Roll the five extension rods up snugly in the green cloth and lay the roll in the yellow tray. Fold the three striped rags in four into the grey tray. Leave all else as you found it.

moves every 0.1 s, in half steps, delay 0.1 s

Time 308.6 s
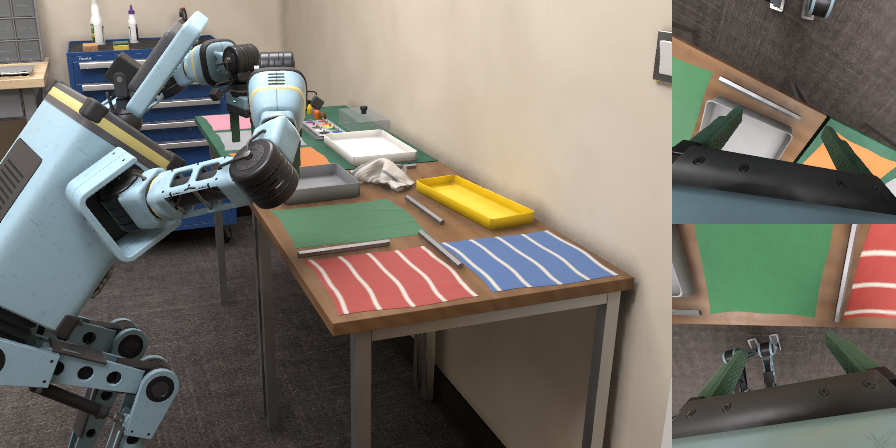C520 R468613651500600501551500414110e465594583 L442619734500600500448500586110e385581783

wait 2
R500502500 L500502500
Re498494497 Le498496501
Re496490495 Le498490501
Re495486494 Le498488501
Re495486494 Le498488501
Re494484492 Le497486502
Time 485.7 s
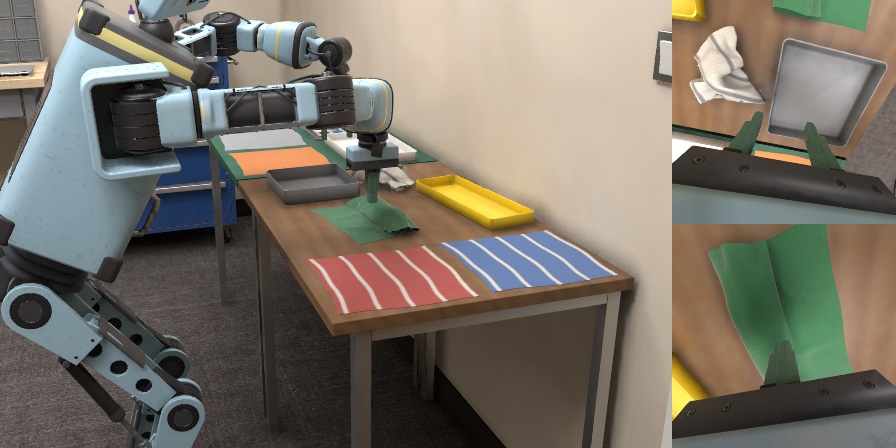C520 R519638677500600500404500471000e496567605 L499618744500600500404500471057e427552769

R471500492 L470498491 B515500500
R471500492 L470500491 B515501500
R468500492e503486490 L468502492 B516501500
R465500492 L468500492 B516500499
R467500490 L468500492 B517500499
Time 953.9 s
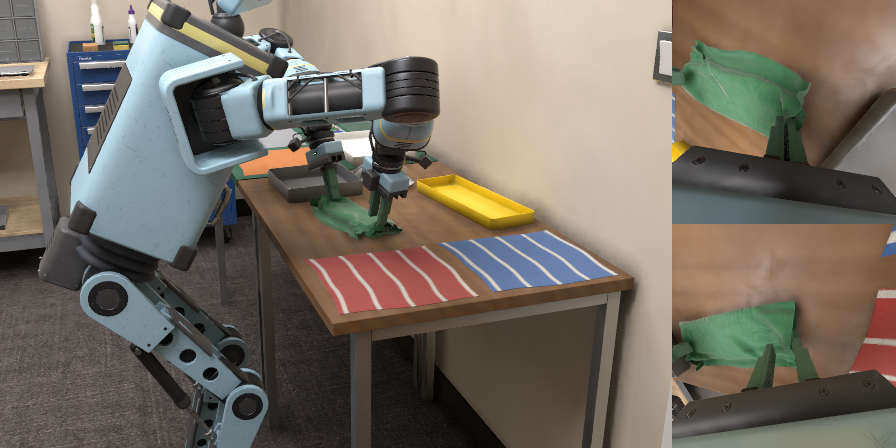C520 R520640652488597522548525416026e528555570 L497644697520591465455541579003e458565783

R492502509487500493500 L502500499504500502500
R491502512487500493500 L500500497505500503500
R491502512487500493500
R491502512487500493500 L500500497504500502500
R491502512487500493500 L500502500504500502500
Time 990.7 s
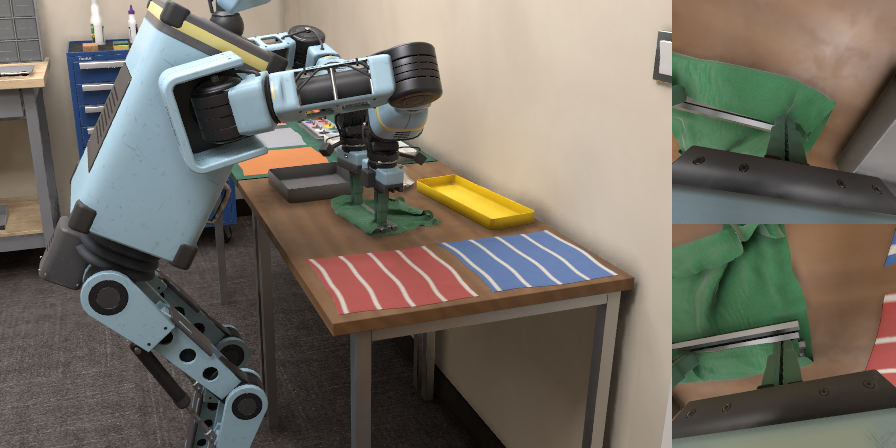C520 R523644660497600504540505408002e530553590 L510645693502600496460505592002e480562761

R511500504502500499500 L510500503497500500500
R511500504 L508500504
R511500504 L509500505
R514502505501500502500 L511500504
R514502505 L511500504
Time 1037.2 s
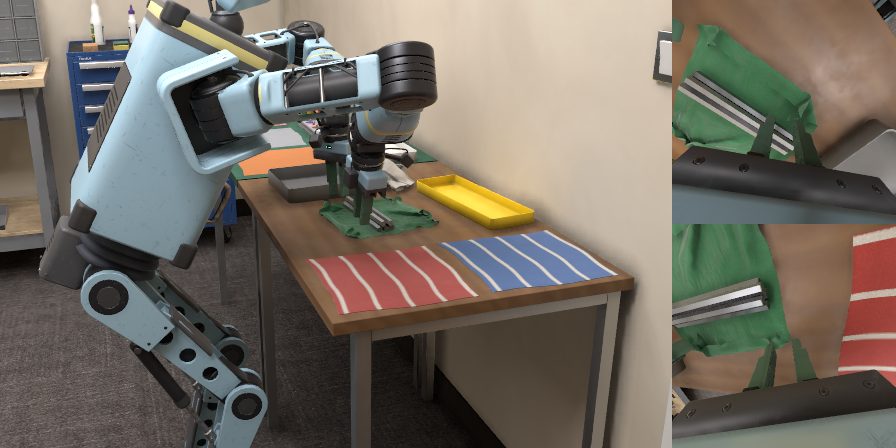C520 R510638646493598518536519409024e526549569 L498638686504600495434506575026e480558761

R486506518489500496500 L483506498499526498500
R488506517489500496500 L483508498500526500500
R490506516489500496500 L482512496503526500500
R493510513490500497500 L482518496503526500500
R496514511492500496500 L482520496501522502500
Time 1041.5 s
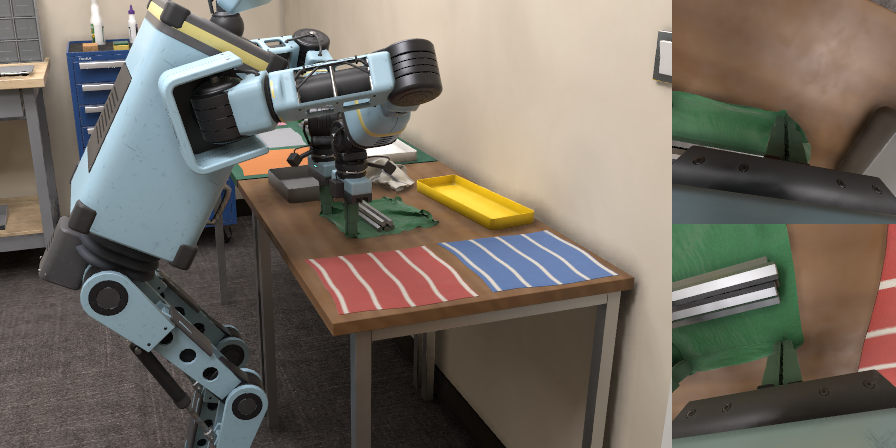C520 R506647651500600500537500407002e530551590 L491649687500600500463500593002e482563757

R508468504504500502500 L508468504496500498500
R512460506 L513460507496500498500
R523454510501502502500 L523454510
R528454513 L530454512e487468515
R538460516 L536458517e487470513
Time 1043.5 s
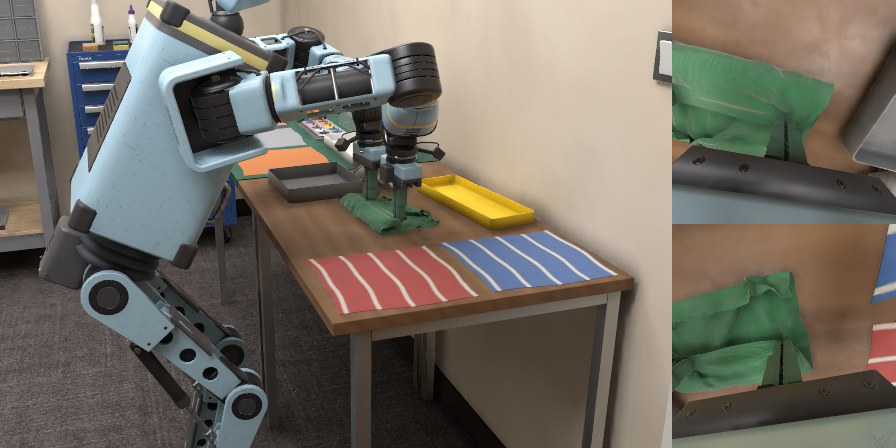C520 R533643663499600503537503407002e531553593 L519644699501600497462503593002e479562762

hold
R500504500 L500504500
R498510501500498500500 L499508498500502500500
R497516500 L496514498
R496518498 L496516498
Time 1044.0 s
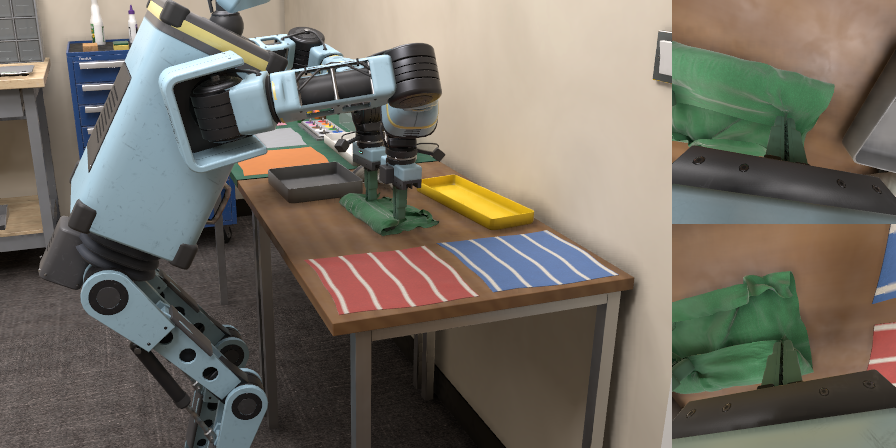C520 R533644663499600503537503407002e531555593 L519645699501600497463503593002e479563762

R496516498 L496516498
R496512498 L496512498
hold
L497504500
hold
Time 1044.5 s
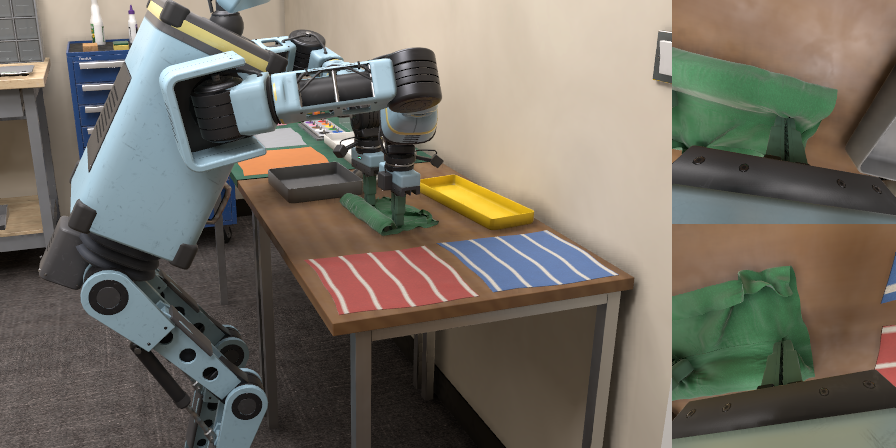C520 R532647663499600503537503407002e531556593 L518648698501600497463504593002e480564761

hold
hold
R500502497500500500510 L498504501500500500510
R502500496500500500519 L498504504500500500518
R506490495501500502500 L500494510
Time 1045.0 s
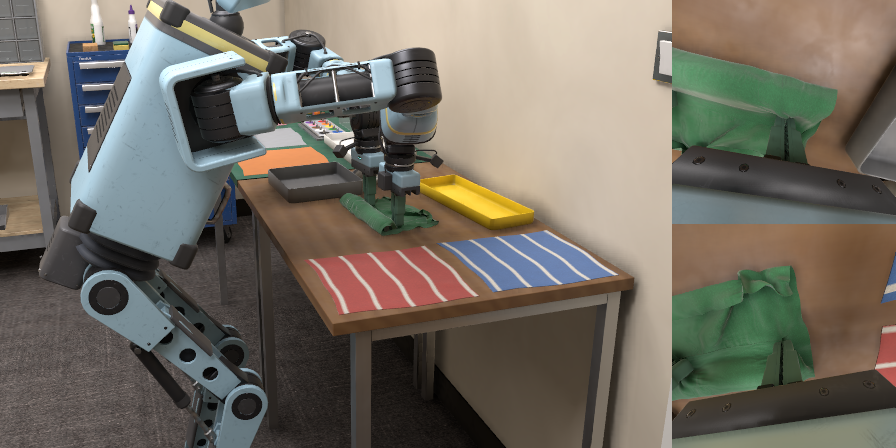C520 R532647663499600503537503407013e531556593 L518648699501600497463504593015e479565762

R513474500502500503503 L505478513
R521470511502500506500 L517470515495500504500
R529474521503500510500 L525472516492500506504
R532484528501500512500 L534482517493500508500
R536492530501500512500 L538490516493500508500
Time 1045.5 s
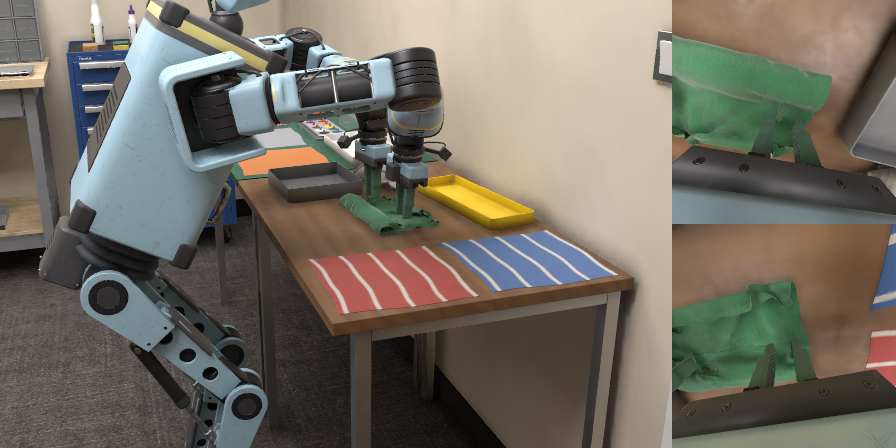C520 R538641665493600505537507407023e531556593 L521643702498600493463506593024e478563764

R536498530502500509500 L540496515495500509500
R535502528501500507500e500516536 L538500516496500508500
R534504527499500506500 L535506513498502507500
R531506524499498506500 L533508512498502504500e512506483
R525508519 L527508509500500503500
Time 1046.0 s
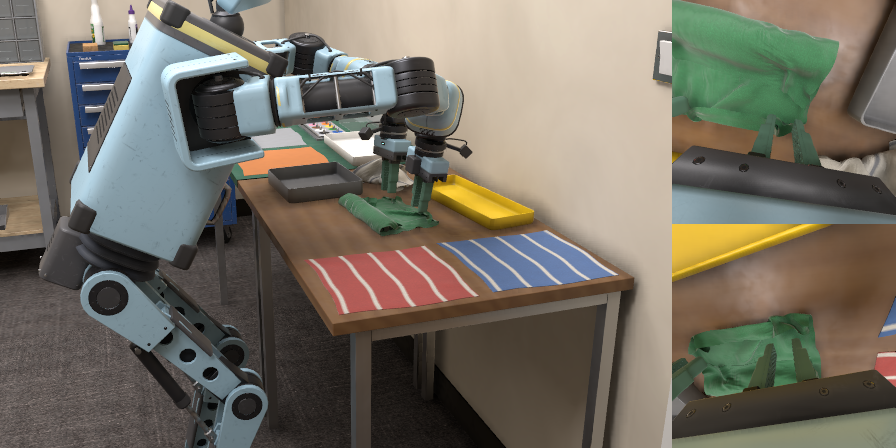C520 R547641673485599505537510408023e531562602 L532643706491599489463507593024e481566760

R517508512500500503500 L521508507500500503500
R508506507
hold
hold
hold
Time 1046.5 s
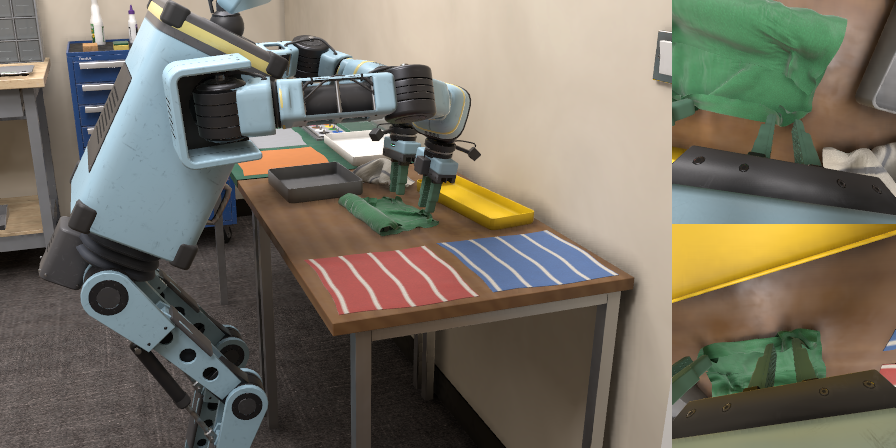C520 R550642675483598504537511408023e530564606 L535644708489599489463507593024e482567758

R502500499
hold
R502500499
R503500500
R503500500
hold
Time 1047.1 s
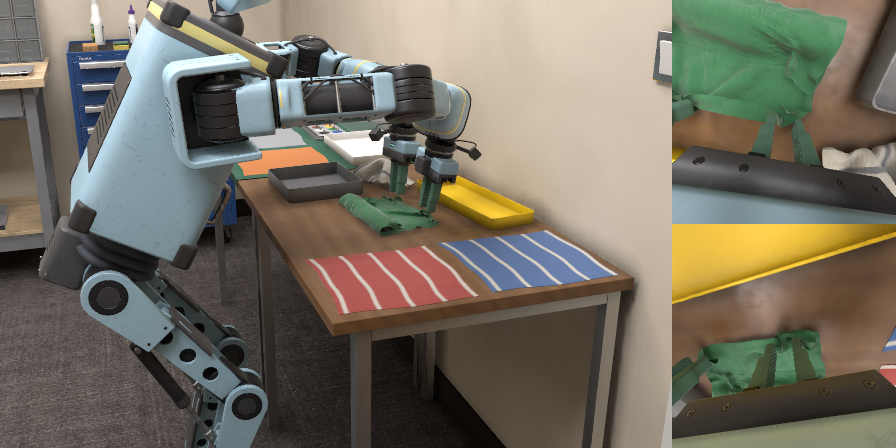C520 R550642675483598505537511408023e530564606 L535644708489599489463507593024e482567759

hold
R500500500500500497500 L502500499500498497500
R498502501501500494500 L503502498501498494497
R500504503501500492500 L503504495502500493500
R500506503501500492500 L503506495502500493500
R501512502502502493500 L502512496502500493500
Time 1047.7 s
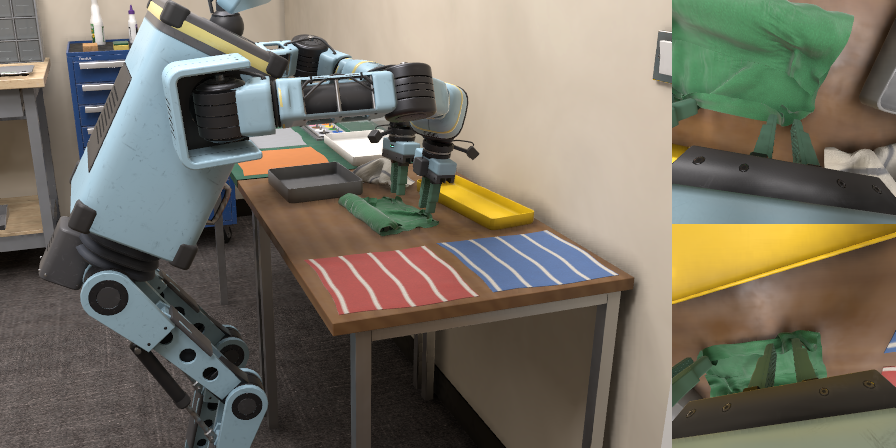C520 R550643676488599505537509408023e530563605 L536645707494599490463507593021e482567759

R500518500 L502516499
R500520500500500497500 L500518500
R500516500 L500516500
R500510500500500500497 L500510500
R500504500500500500496
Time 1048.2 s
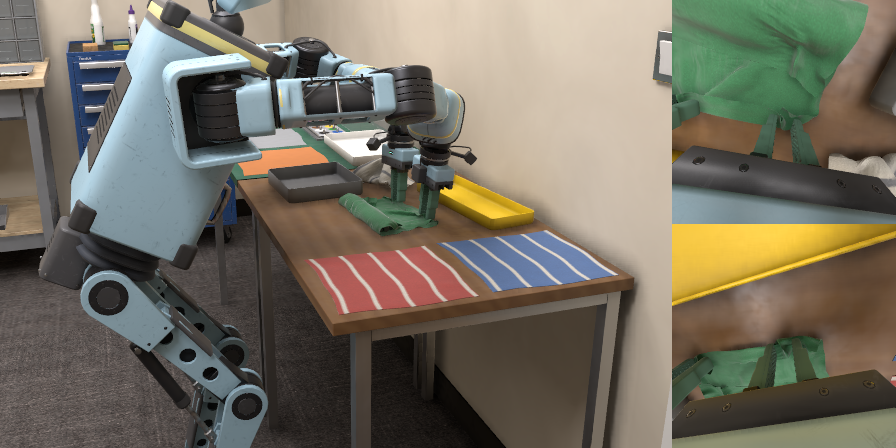C520 R550647676491599506537509408023e531565605 L536649707496599491463507593021e482569759

R500500500500500500509
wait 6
R498500501
hold
hold
hold
R500502500498500501490 L500502500500498497492
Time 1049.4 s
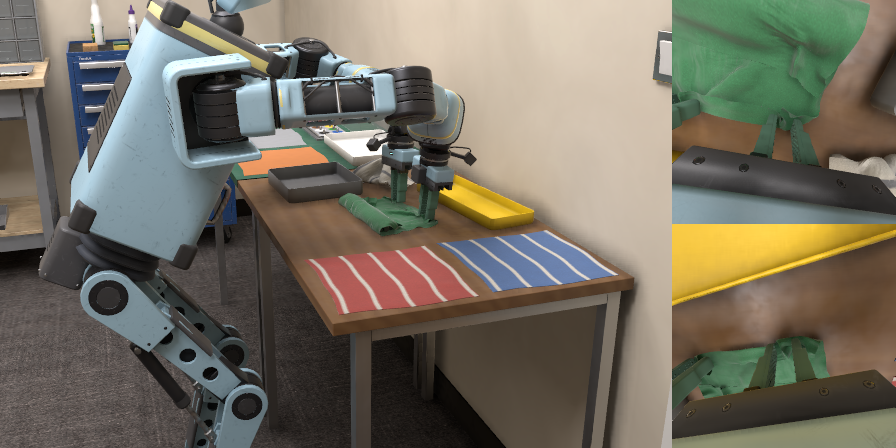C520 R550647676491599506537509408022e531565605 L536649707496599491463507593021e482569758

R501502502498500501490 L502502499500498497490
R500502503500500500490 L502502499500500500492
R500502500500500500496
L500502500500500500503
R500500500 L500500500
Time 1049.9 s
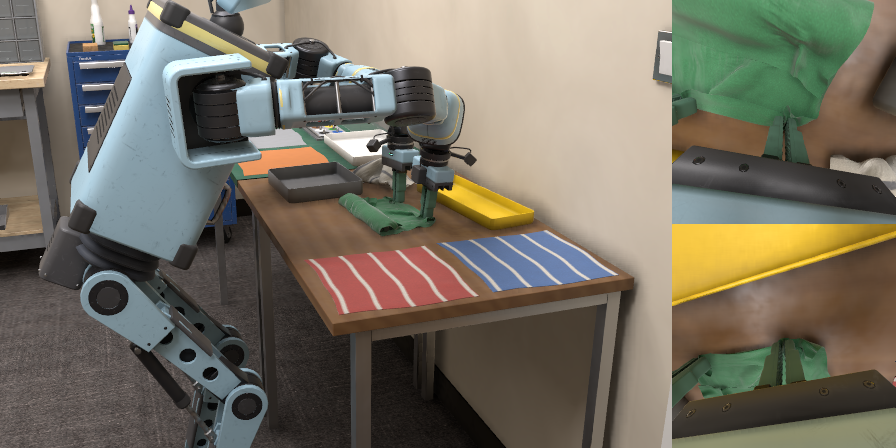C520 R550648676490599505537509407006e530565606 L536649706497600491463507592007e482569758

hold
R500500500500500500495 L500500500500500500495
hold
hold
R500504500
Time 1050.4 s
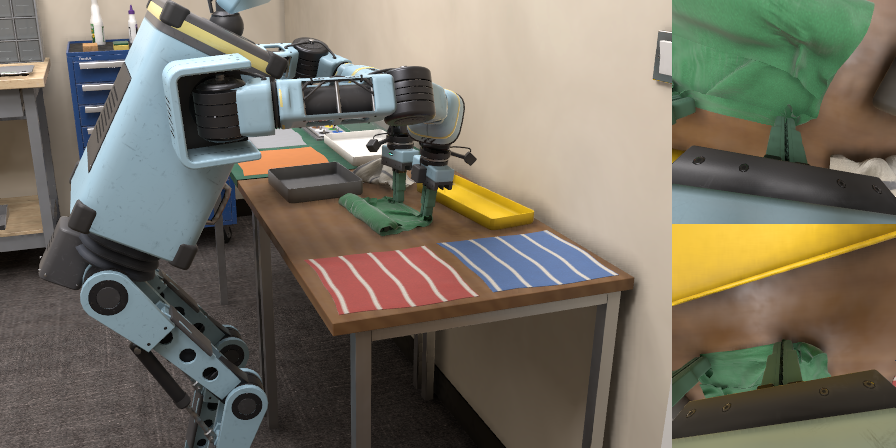C520 R550647676490599506537509407002e530565606 L536649706497600491463508592002e482569759

hold
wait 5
R496492495500500497500 L496490498
R492478493 L491476495500500497500
R483462491502500496500 L484460492501500494500
R474450490501500494500e499452476 L478448492501500494500
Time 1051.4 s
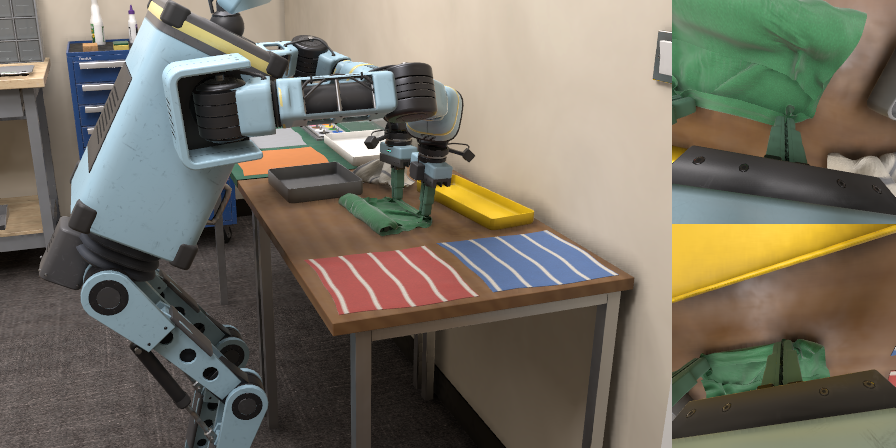C520 R548643675492599506537509408002e531561603 L534644705499600491463508592002e480566760

R466444486502500493500e497442470 L469442489501500494500
R458440482502500496500 L460438485502500496500
R453446479502502496500 L454444483502500496500e482458516
R447454478502502496500 L448454480502500496500e484458512
R439462477502500496500 L441464477502500496500
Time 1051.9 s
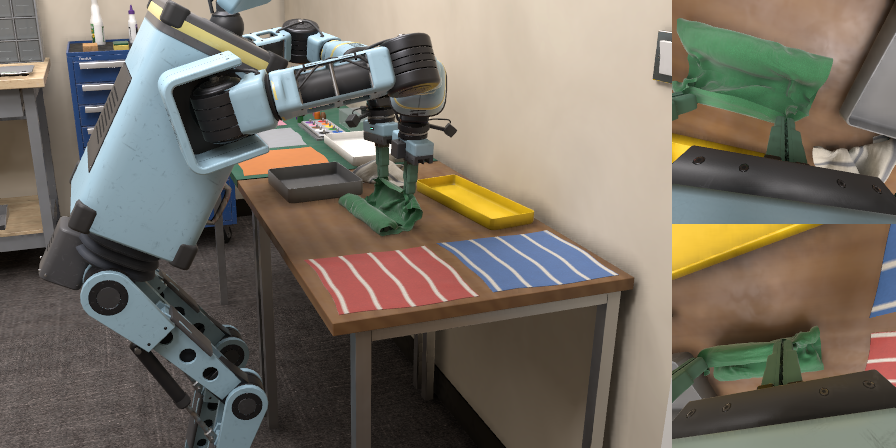C520 R537629670498600509537509407002e529547594 L523629701504600492463509592002e476555765

R435468475499500496500 L436472477502500496500
R433484473499500496500 L432486475502500496500
R431502473502500496500 L431502473502500496500
R432516472502500496500e495484487 L433516473502500496500
R436526474502500496500e496488498 L439526477502498496500
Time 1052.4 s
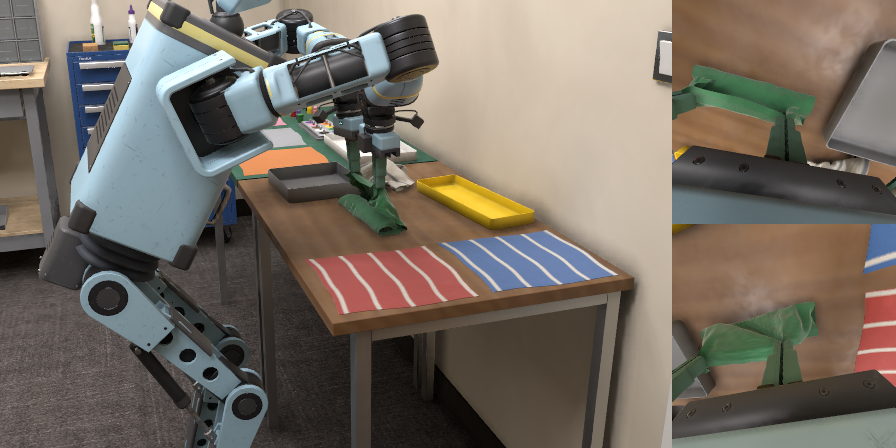C520 R519626663502599510537508407002e527540588 L506627694509599494463509593002e474551767

R446536479 L447538481
R459540484 L458542485
R472538487 L471538489e513514490
R481530492 L482530494
R489516496 L492516496
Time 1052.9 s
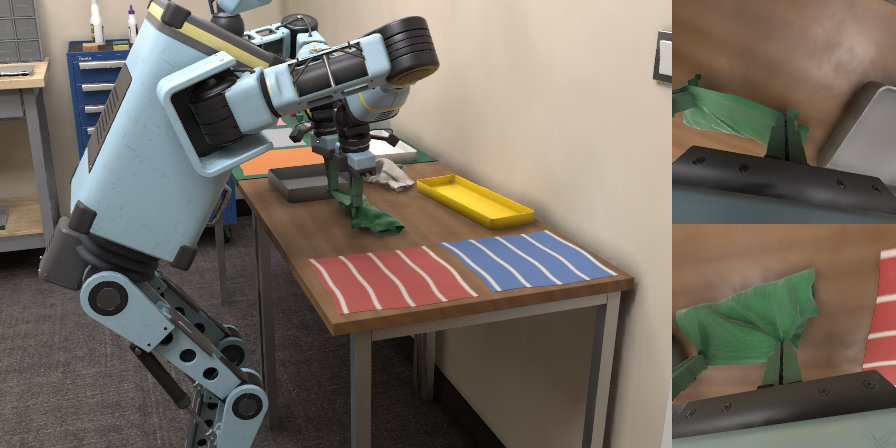C520 R508636659503599511537509408002e528544590 L496637690510599495463509592002e476555764

R497504500
hold
hold
hold
R499502498 L500502500
R496506498 L498506501
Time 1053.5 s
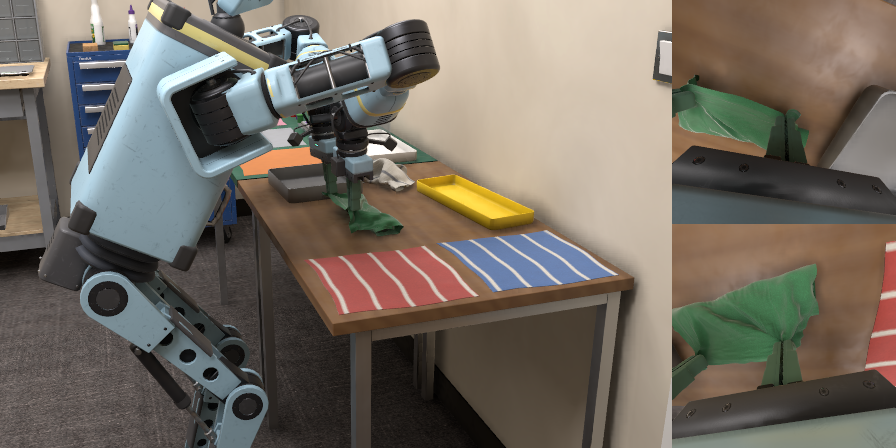C520 R508636659503599511537509408002e528544590 L495637690510599495463509592002e477556764

R493510495 L497510500
R491512495 L497514500500502500500
R491514495 L497516500
R491514495 L497514500
R491510495 L500510500
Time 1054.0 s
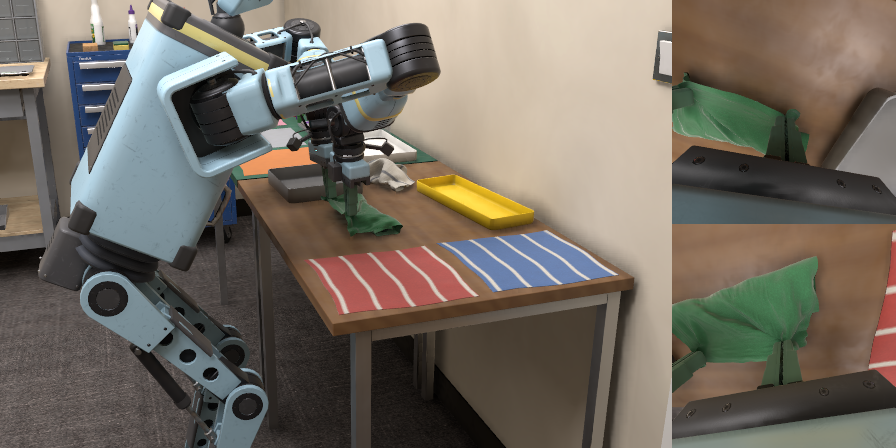C520 R506639658503599511537509408002e529546591 L495641690510599494463509593002e477558764

R493508495 L500508500
hold
L498502501
hold
hold
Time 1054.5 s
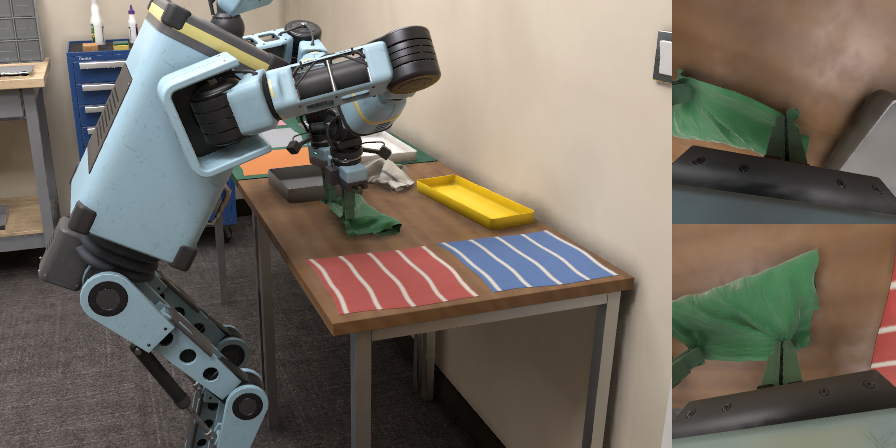C520 R505640658503599511537509408002e529547591 L495642690510599494463509593002e478559764

hold
R500504500498500501500 L501504502501500502500
R500508500 L501508502
R502512499497500502500 L501512502501500504500
R502516499495500504500e501506514 L504516502502500506500
R503520500492500503500 L505518503502500506500
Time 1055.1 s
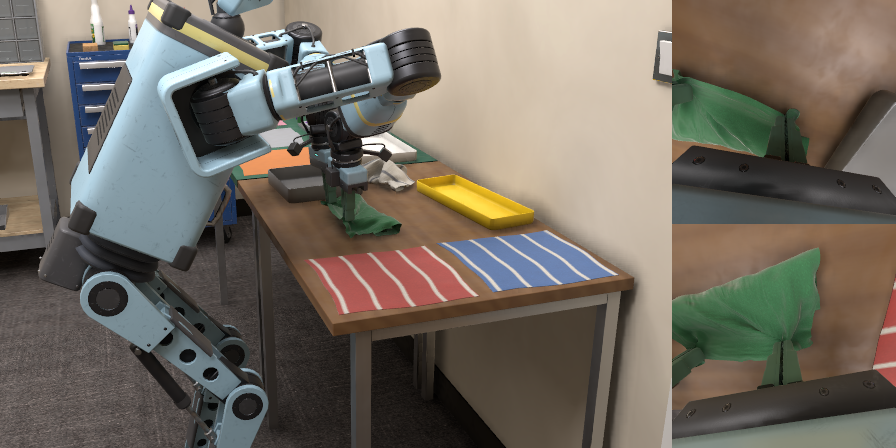C520 R505642658502600510537508407002e529548592 L495644690508600495463508593002e478560763

R504520502492500503500 L505520503502500506500
R504520502492500503500 L505520503503500508500
R507514499494500502500 L508514504505500506500
R507512499494500502500 L505512503504500505500
R504510499 L504510502
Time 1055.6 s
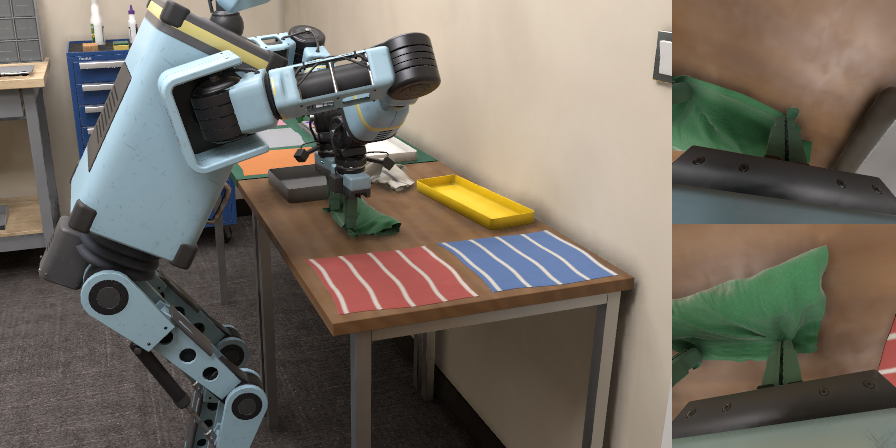C520 R506647658499600504537504407002e530551596 L497648691502600497463503593002e480562761

L501504502501500502500
R502502499497500500500
hold
L501502502
hold
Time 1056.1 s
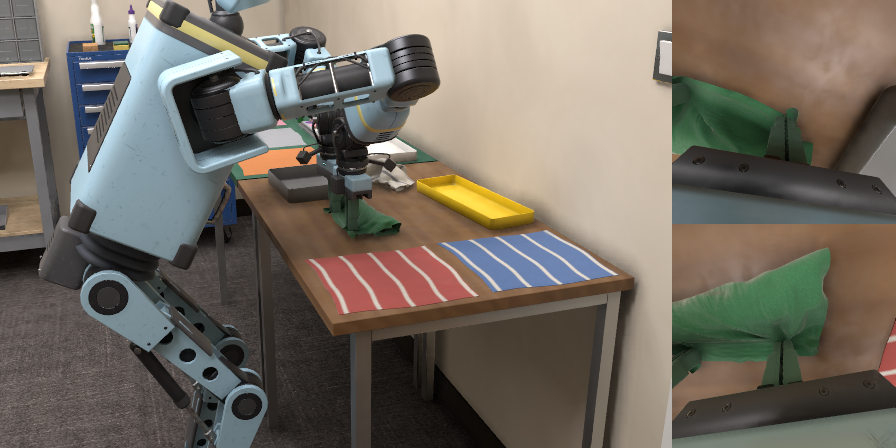C520 R506648659499600502537503407002e530551597 L497649691501600498463502593002e480563761

hold
hold
R500502497500500500510 L501502502500500500510
R501502494500500500507 L498500504500500500507
R504502492500500500511 L498500507500500500506
R504500492 L498500507
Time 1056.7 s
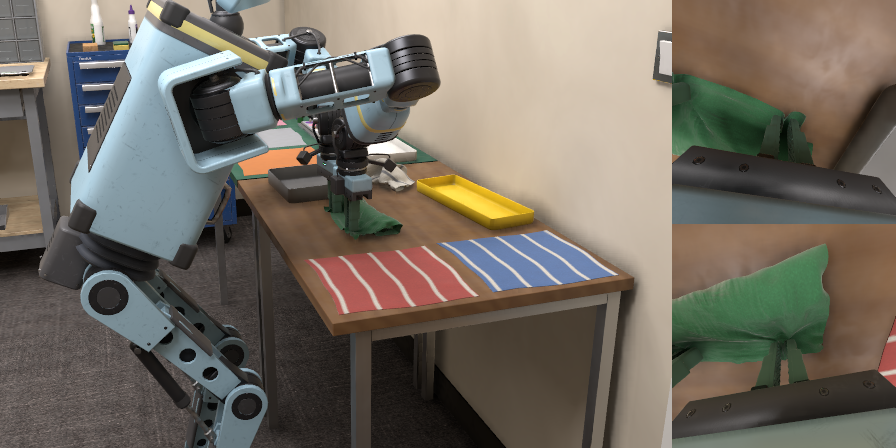C520 R507648658499600502537503407008e530551596 L497649691501600498463502593008e480563761

R504500492500500500510 L498500507500500500509
R504500492 L496500508
R502500493500500500507 L496502508500500500508
R502500493 L496502508
R504500492 L498502507
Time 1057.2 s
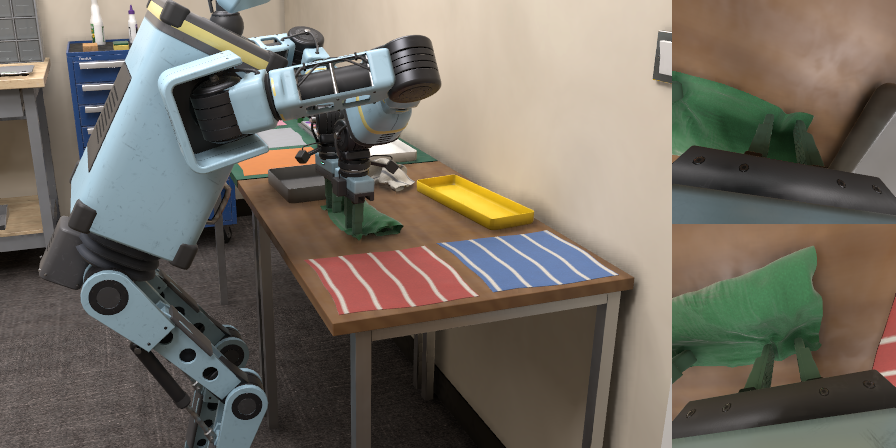C520 R507648656499600502537503407030e530551594 L496649693501600498463502593030e478563763

L498502504
hold
hold
hold
R500488500 L498488501
